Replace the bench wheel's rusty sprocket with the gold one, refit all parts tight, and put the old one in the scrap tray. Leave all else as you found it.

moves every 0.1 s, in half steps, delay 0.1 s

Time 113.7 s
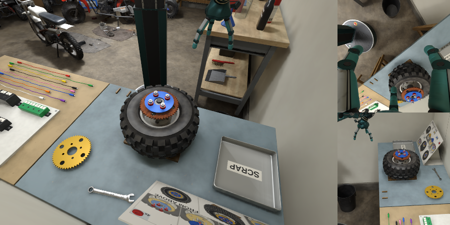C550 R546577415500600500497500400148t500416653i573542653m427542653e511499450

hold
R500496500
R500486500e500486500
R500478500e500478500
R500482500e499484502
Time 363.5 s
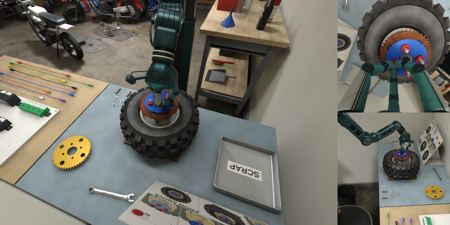C550 R495598343500600500524500597008t500488652i510506652m489506652e502556425

hold
R502498501500504500500t500507497i491495496m508495496
R502498501500510500500t500499500i499500500m501500500
R502498501500522500500i501500500m499500500
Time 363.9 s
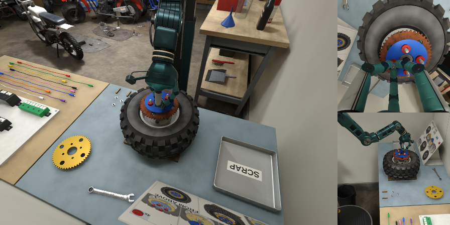C550 R495598343500600500525500597008t500488652i511506652m489506652e502556424

R500500500500536500500t500499499i501501499m499501499
R500500500500564500500t500499499i501501499m498501499
R500500500500592500500t500498500i502501500m498501500
R500500500500604500500t500494500i505503500m495503500
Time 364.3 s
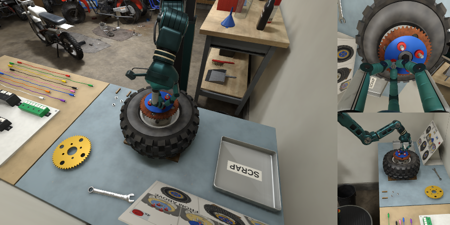C550 R495598343500600500553500585013t500485652i512507652m487507652e504555423

R500500500500608500500t500494500
R501500498502608501500t500497500
R501500498502606501500m499501501
R501498498500606500500
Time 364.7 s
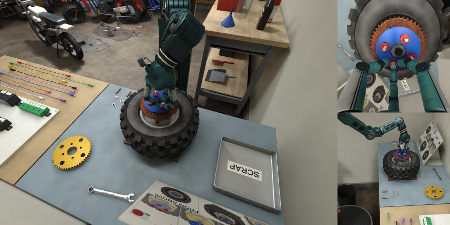C550 R495598343501600500598499520023t500479652i517510652m483510652e508547413

R498498499500602500500
R498498499502578501500
R499498502502550501500
R499500502500528500500
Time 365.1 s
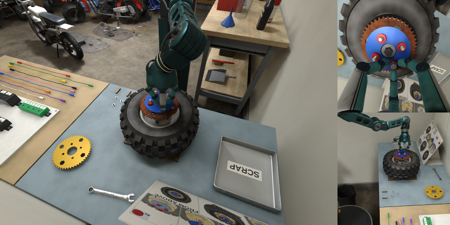C550 R495598343500600500587500450024t500480652i517510652m483510653e507531400

R500500500501514498500
hold
hold
hold
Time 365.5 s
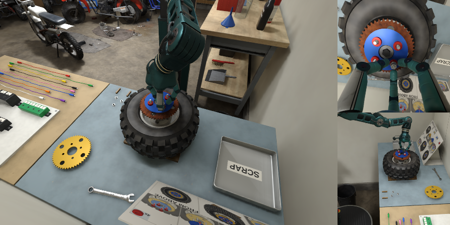C550 R495597343500600500579500439024t500480652i517510652m483510653e507524396

R500500500500498500500t500505500i496498500m505497500
R500500503498496499500
R500500503498494499500t500505500i496498500m505497500
Rt500505500i496498500m505497499
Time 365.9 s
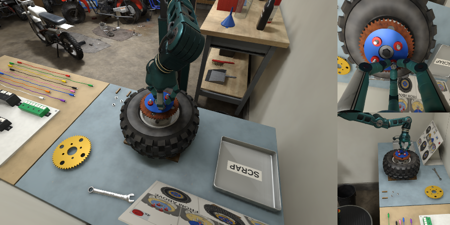C550 R495598343501600500580499440016t500484652i514508652m486508653e507526397

R500500500500496500500t500505500i496498500m501499499
R500500500502494501500t500505500i496497500
R500500500500488500500t500503498i495497497m507496497
R501500498500474500500t500509494i487493491m516491491
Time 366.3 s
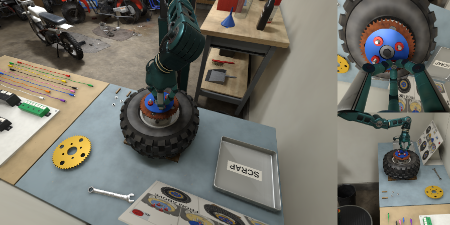C550 R495597344500600500583500444011t500488653i512507653m486508653e507528398

R501502498500440500500t500513492i483490488m520488488
R501500498498408499500i484491490
R502498501497394500500t500514493i484491490
R502500501499392502500t500516491i482490488m520488487
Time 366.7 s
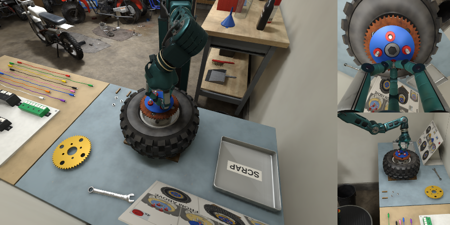C550 R495598343501600500600499493008t500488652i510506651m489506652e508539406

R502500501499390502500t500518490i480488486m522487485
R502500501498390499500t500519489i479488485m523486484
R502500501498392499500
R502500501498396499500
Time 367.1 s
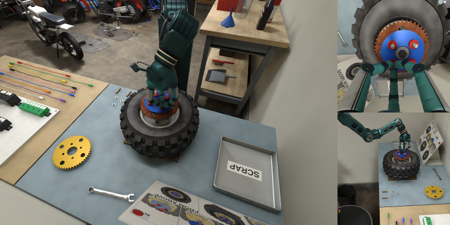C550 R495598343500600501573499569007t500488652i510506651m490506652e506552419

R502500501498420499500
R502500501498448499500
R502500501498472499500
R502500501500486500500t500516491i482489488m519488487
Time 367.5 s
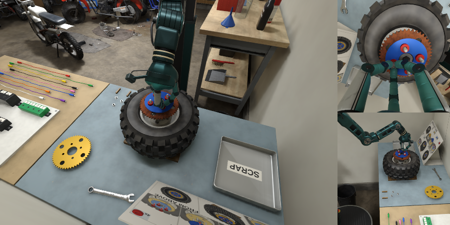C550 R495598343500600500528500596007t500488652i510506651m490506652e502556424

Rt500513493i486491491m515490490
Ri486491491m515490490
Ri486491491m515490490
Rt500515491i484490489m518489488
Rt500512493i486491491m514491491
R502498501500504500500t500504498i495497497m505497497
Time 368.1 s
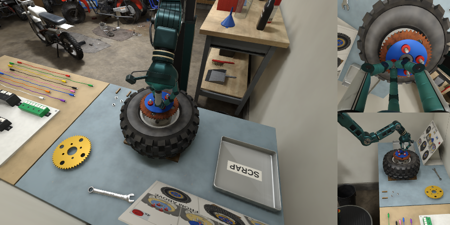C550 R495598343500600500524500597007t500488652i510506651m489506652e502556424

R502498501500510500500t500499500i501500500m499500500
R502498501500520500500t500499500i501501500m499501500
R502500501500536500500t500499500i501501500m499501500
R500500500500564500500t500498500i502501500m498501500
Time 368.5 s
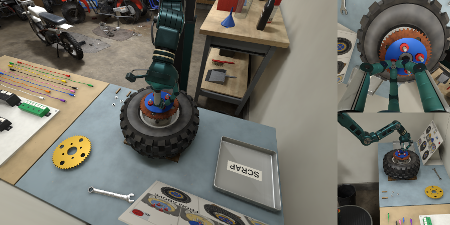C550 R495597343500600500535500593012t500485652i512507652m488507652e503556424

R500500500500592500500t500496500i504503500m495503500
R500500500500604500500t500495499
R501500498500606500500t500496500i503502501
R501498498502606501500t500498500
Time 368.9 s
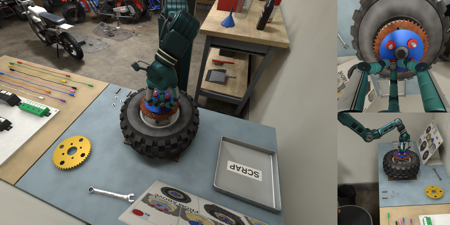C550 R495598344501600500587499549021t500481652i516509652m484509652e506552419

R500498497502608501500i501501500
R500498497500608500500
R498498499500602500500
R497498500502578501500
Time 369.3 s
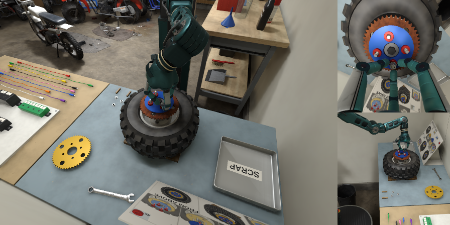C550 R496598343500600499595499470023t500479652i517510652m483510652e508539406

R499500502502550501500
R500500500500528500500
R500498500498514499500
hold
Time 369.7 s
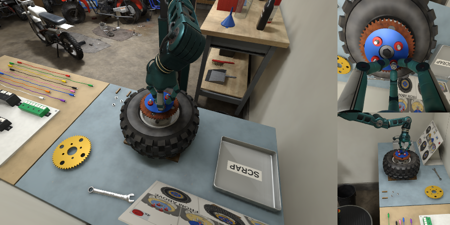C550 R495597343500600500580500439023t500479652i517510652m483510652e507527398

R500502503501500498500
hold
hold
R501500498500498500500t500502500i499499500m502499500
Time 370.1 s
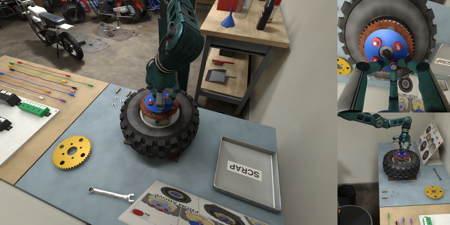C550 R495597344500600500579500439023t500479652i517510652m483510652e507526397

R501500498500496500500t500504500i497498500m504498500
R500500500500496500500t500504500
R500500500500496500500t500504500i497498500m504498500
R500500500500494500500t500504500i497498500m504498500
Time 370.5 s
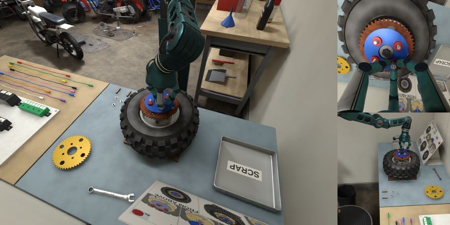C550 R495598343500600500580500441016t500483652i514508652m486508652e507527397

R500500500500494500500t500504500i497498500m504497500
R500500500500488500500t500504500i496498500m500500499
R500500500500474500500t500499500i499499500m500500499
R500500500500440500500t500507496i492495495m511494494
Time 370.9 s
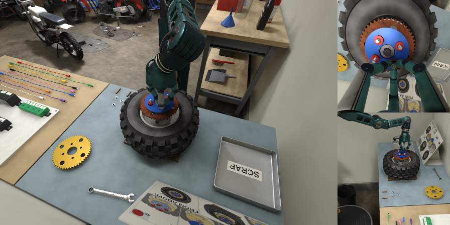C550 R495597343500600500585500448012t500486653i512507653m487507653e507529399

R501500498500408500500t500513493i484491490m519489490
R500500500499394502500t500517491i482489487m521488487
R500500503497392500500t500518490i480489486m521488486
R500500503500392500500t500519489i479488485m521487485
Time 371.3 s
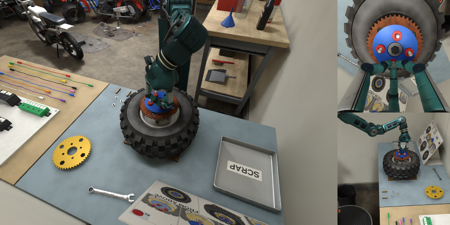C550 R496598343500600500599500514008t500487652i510506651m490506652e508543409

R499500502500390500500
R499500502500390500500
R499500502498396499500
R499500502498422499500
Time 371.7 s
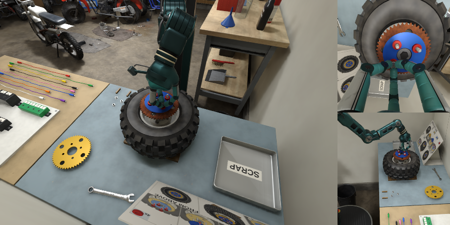C550 R495598343500600501557500582007t500487652i510506651m490506652e505554421

R500500500498450499500
R500500500500472500500
R500498500500486500500t500513493i486491491m515491491
Ri486491491m514491491
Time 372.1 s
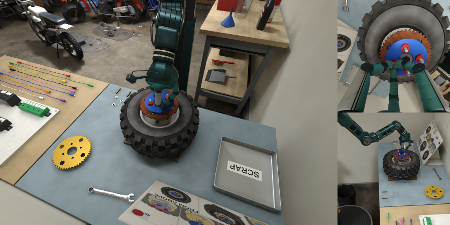C550 R495598343499600500525500597007t500487652i510506651m490506652e502556424

R500500500500498497500i486491491m515491491
Ri486490491m515491491
R500500500500500500500
Ri486490491m515491491
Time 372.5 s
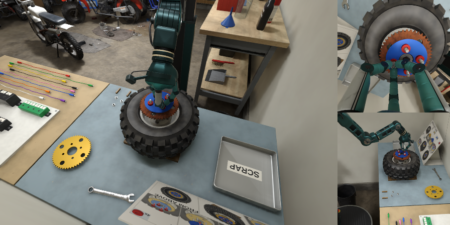C550 R495598343500600500524500597008t500487652i511506651m490506652e502556424

Rt500510495i489493493m511493493
R500498500500504500500t500503498i496497498m504497498
R500498500500510500500t500499500i501500500m499500500
R500500500500520500500t500499500m499501500
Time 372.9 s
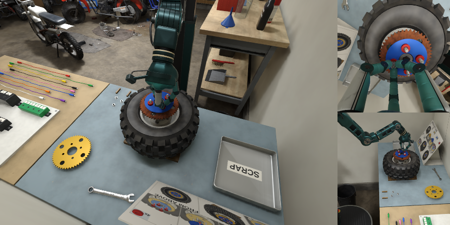C550 R495597343500600500526500597009t500486652i511506652m489506652e502556424

R500500500500536500500t500498500i501501500m499501500
R502500501500566500500t500498500i502501500m498501500
R500500500502592501500t500496500i504502500m495503500
R501500498502604501500t500496500i504502500
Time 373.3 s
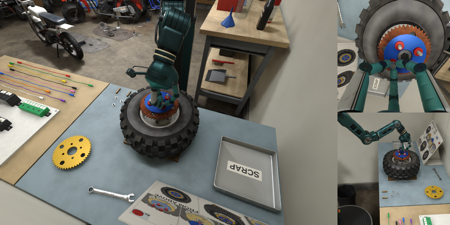C550 R495597344500600500561500579014t500484652i513508652m487507652e504555423

R501500498500606500500
R501500498500606500500i502501501
R500500500500608500500
R498498499502608501500
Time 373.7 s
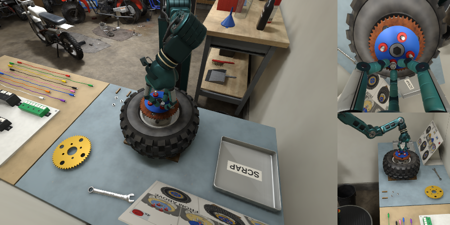C550 R496598343501600500599499511022t500480652i517510652m483510652e508547413

R498498499502602501500
R498498499500576500500
R500500500500550500500
R500498500500528500500
